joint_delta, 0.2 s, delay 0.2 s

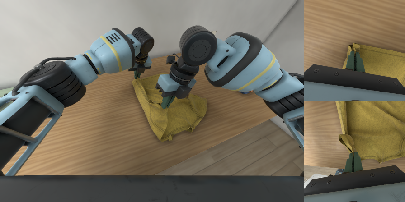R joints 112 28 -67 111 95 -97 56, 436 -50 919, -10 24 -97, 43 -86 -26, 3. L joints 118 4 -81 52 64 -97 67, 676 85 860, 18 23 -96, 38 -92 -15, 4. Torso joints 331. Base. Head 0 52. Camera 214 0 1224, 62 0 -79, 0 -100 0

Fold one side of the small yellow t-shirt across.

R453561515507493529381502 L497457482447478509494496 B500500500 E501500
